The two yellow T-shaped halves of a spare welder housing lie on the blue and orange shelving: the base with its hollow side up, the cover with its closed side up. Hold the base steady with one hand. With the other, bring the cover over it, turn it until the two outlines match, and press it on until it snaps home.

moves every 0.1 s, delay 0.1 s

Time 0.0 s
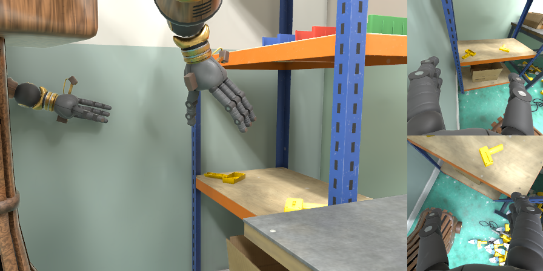C507 R506518466528590533582495442126t500425645i523574647m500574647r477574647e491432368 L418523559595529515515503401126t500576645i523426647m500426647r477426647e295469514

hold
R500501500e500501500 L500501500
R500503500e500504500 L500504500
R500507500e500508500 L500507500e500507500
R500511500e500511500 L500511500e499511500
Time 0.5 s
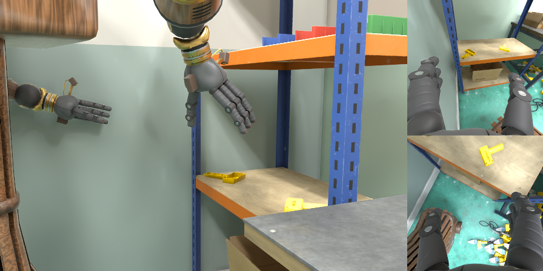C507 R506519466528590533582495442126t500425645i523574647m500574647r477574647e490433368 L418525559595529515515503401126t500576645i523426647m500426647r477426647e295469514

R500515500e501515500 L500514500e499515501
R500518501e500520500 L500518500e499518500
R500521501e494529498 L500521500e500521500
R500524500e483541494 L500524500e501523499
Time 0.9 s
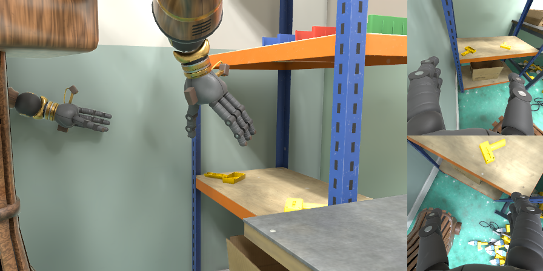C507 R506526466528590533582495442126t500425645i523574647m500574647r477574647e490440368 L418532559595529515515503401126t500576645i523426647m500426647r477426647e295476514

R500526500e476548493 L500526500e503523498
R499523500e488534497 L500523500e501522499
R500521500e496525499 L500521500e500521500
R500520500e503517501 L500519500e499519501
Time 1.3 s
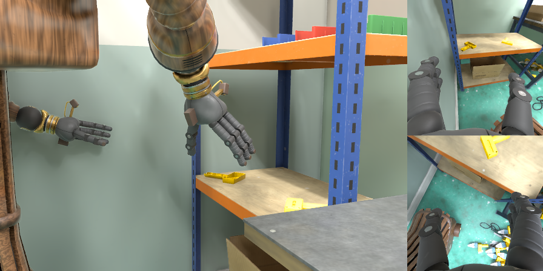C507 R506536466528590533582495442126t500425645i523574647m500574647r477574647e483457366 L418542559595529515515503401126t500576645i523426647m500426647r477426647e296486513

R500520500e504516501 L500519500e499520501
R500520500e502519500 L499520500e499520500
R500521500e497524500 L499521500e500521500
R500520500e500520500 L500520500e500520500
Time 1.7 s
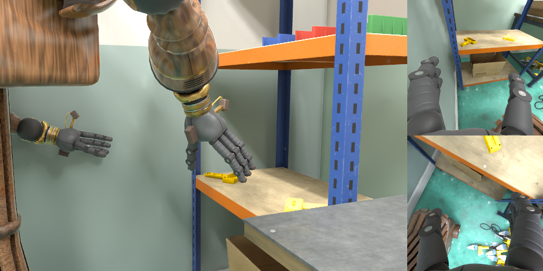C507 R506546466528590533582495442126t500425645i523574647m500574647r477574647e484465366 L418552559595529515515503401126t500576645i523426647m500426647r477426647e296495514

R500520500e498522500 L500521500e501521499
R500520500e498522500 L500521500e501520499
R500520500e500520500 L500519500e500520500
R499519500e503517501 L500518500e499520501
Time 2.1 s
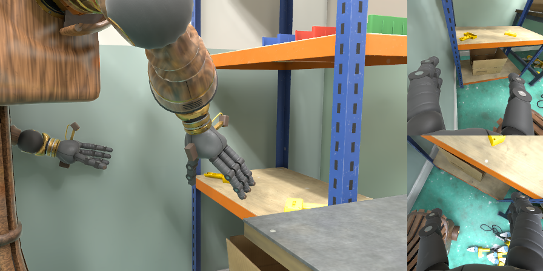C507 R506555466528590533581495442126t500425645i523574647m500574647r477574647e483475366 L418561559595529515515503401126t500576645i523426647m500426647r477426647e296504513

R499520500e499522500 L500521500e500521500
R500520500e499522500 L500521500e500521500
R500520500e502519500 L500519500e500520500
R500521500e500521500 L500520500e500520500
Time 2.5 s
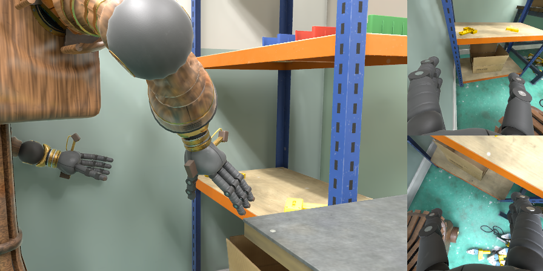C507 R506564466529590533581495442126t500425645i523574647m500574647r477574647e483484366 L418569559595529515515503401126t500576645i523426647m500426647r477426647e296513513

R500520500e501520500 L500521500e500520500
R500519500e504517501 L500519500e499520500
R500520500e503518501 L500520500e499520501
R500521500e500521500 L499521500e500521500
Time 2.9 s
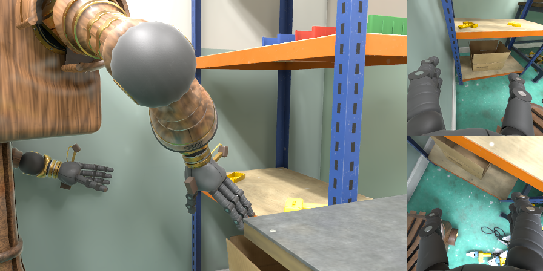C507 R506571466529590533582495442126t500425645i523574647m500574647r477574647e484492366 L418577559595529515515503401126t500576645i523426647m500426647r477426647e296522513

R500521500e498523500 L500521500e500520500
R500520500e500521500 L500520500e500520500
R500519500e502518500 L500520500e500520500
R500520500e498522500 L500520500e500520500
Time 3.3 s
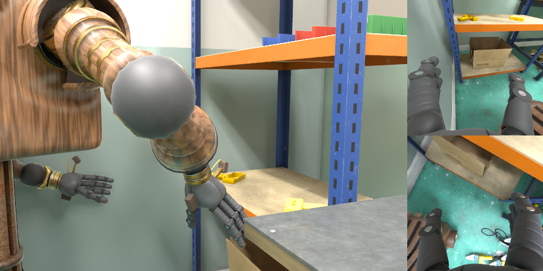C507 R506581466528590533581495442126t500425645i523574647m500574647r477574647e484501366 L418586559595529515515503401126t500576645i523426647m500426647r477426647e296531513

R500519500e501519500 L500519500e500520500
R500520500e499521500 L500520500e500520500
R499520500e499522500 L499520500e500520500
R500520500e500521500 L500520500e500520500
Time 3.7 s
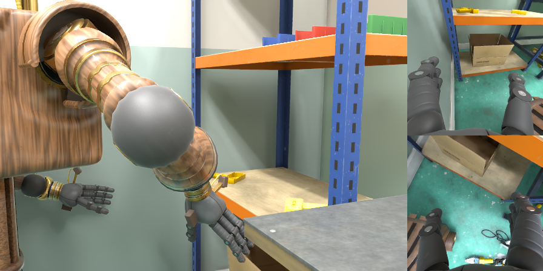C507 R506590466528590533581495442126t500425645i523574647m500574647r477574647e483510366 L418596559595529515514503401126t500576645i523426647m500426647r477426647e296539514

R500519501e499521500 L499519500e499519500
R500518501e505515501 L499518500e498518501
R500514500e523495506 L500515500e497517503
R500510500e522490506 L500510500e497513502
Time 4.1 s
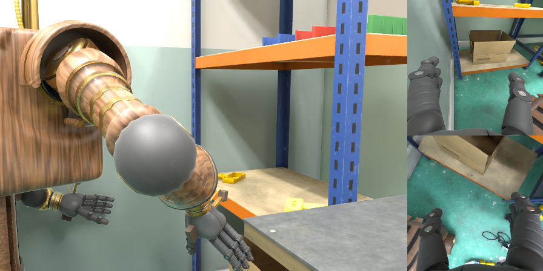C507 R506599466529590533581495442126t500425645i523574647m500574647r477574647e484519366 L418605559595529515515503401126t500576645i523426647m500426647r477426647e296548514

R499507500e510498503 L500506500e499507501
Re504498501 L500503499
R500501499
hold
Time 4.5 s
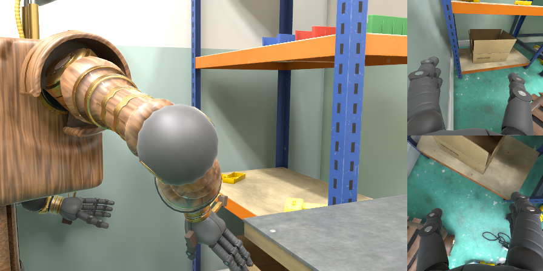C507 R506601466528590533582495442126t500425645i523574647m500574647r477574647e491516368 L418607559595529515515503401126t500576645i523426647m500426647r477426647e295552514

hold
hold
Ri500502499r500502499
Ri500509496r500509496
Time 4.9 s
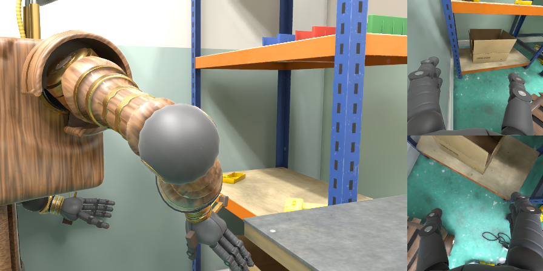C507 R506601466528590533582495442126t500425645i523574647m500574647r477574647e491516368 L418607559595529515515502401126t500576645i523426647m500426647r477426647e295552514

Ri500514493r500514493 L499500500
Ri500523487r500523487 L500500501
Ri500516490r500516490 L502500501
Ri500513491r500513491
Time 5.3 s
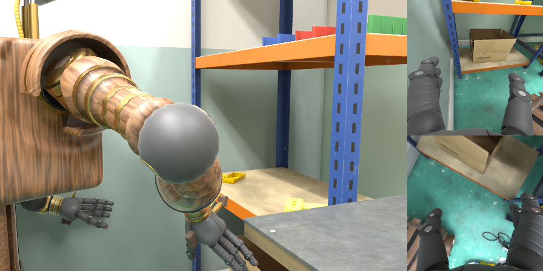C507 R506601466528590533582495442126t500425645i523591638m500574647r477591638e491515368 L417607559595529515515503401126t500576645i523426647m500426647r477426647e294552514

Ri500509493r500509493
hold
hold
R500498506501498501500 L502501499
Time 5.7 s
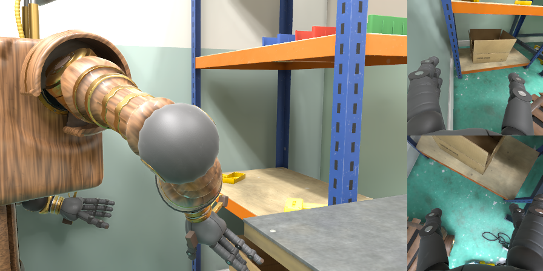C507 R506601466529590533581495442126t500424645i523602630m500574647r477602630e491515368 L418607559595529515514502401126t500576645i523426647m500426647r477426647e295552514

R501495513502496503500 L506502499
R501490521504495504500 L510503499501500499500
R501486528505493504500 L514503500
R498483533505491504500 L515503500501501499500
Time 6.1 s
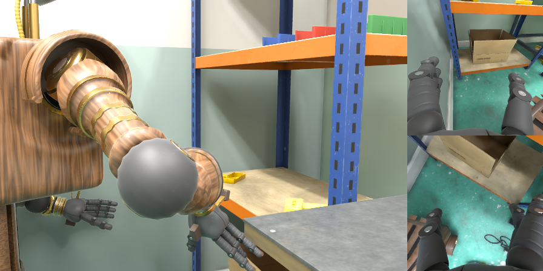C507 R507598473522590538585501447126t500424645i523602630m500574647r477602630e484526367 L421608559595528515515503401126t500576645i523426647m500426647r477426647e298555511

R495481535505489504500 L515504501
R492479537504488504500 L515504502501502500500
R489475538504487503500 L516503503
R487473539504486502500 L517503504500502501500
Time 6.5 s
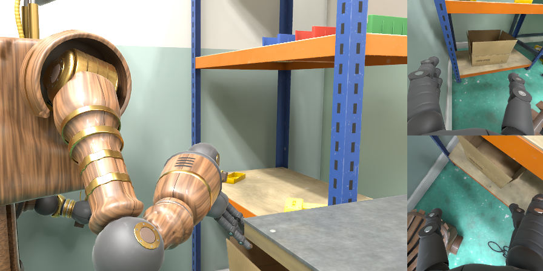C507 R504589488510588546592510462126t500424645i523601630m500574647r477601630e472556380 L428609560595527513512505401126t500576645i523426647m500426647r477426647e305561508

R487472540504485501500 L517504504500502501500
R489471541505484500500 L517503504500502501500
R492471541507483499500 L519503504500503501500
R496472542509482498500 L519503505500503501500
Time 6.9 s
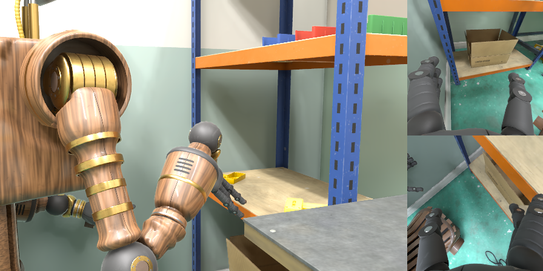C507 R498577506497584554598512486126t500424645i523601630m500574647r477601630e466580413 L436611561595528511510505401126t500576645i523426647m500426647r477426647e313567508

R502475544509482497500 L519503505500502502500
R507479545509483496500 L520503505500502502500
R513483545509484496500 L520503504500502502500
R518488546508485496500 L519502504500503503500
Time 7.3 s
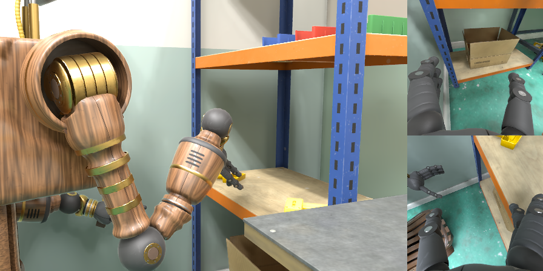C507 R499566526485577563599508514126t500424645i523601630m500574647r477601630e466584444 L445613564595531507506505400126t500576645i523426647m500426647r477426647e322573509

R522492546506485497500 L519501504500502503500
R524496546504485497500 L518502504500502503500
R526500546502485497500 L517502504500502503500
R526502546501485498500 L516501504500502503500
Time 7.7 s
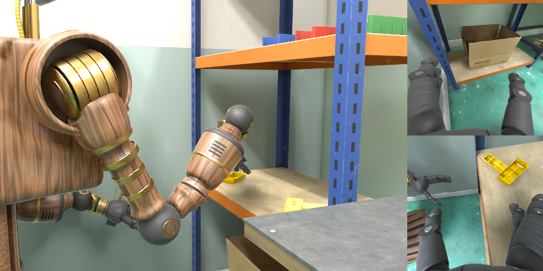C507 R509563546473573563593502537126t500424645i523601630m500574647r477601630e473577465 L453614565594535504502505400126t500576645i523426647m500426647r477426647e331578510

R524503544500485498500 L516501504500501503500
R522503542500486498500 L514500503499501503500
R521505539499487499500 L514500503499501502500
R519506536499488499500 L514501503500501502500
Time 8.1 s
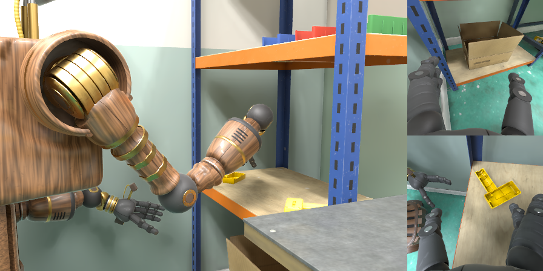C507 R517564563462573557583500556126t500424645i523601630m500574647r477601630e482564483 L458614567592538503501505400126t500576645i523426647m500426647r477426647e339581511

R518506533499489499500 L514500503500501503500
R516506529499490498500 L512500503499502503500
R512507527499491498500 L511500503499501502500
R509506521499493498500 L509500502500501502500
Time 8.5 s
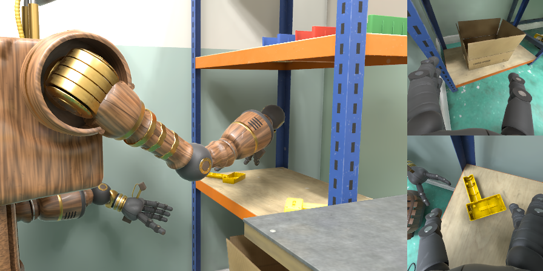C507 R525567580452574546570500572126t500424645i523601630m500574647r477601630e491547494 L465615568591542500498504400126t500576645i523426647m500426647r477426647e346584513

R506504513500496499500 L506500501
R503503507500498499500 L503500501500500501500
hold
hold
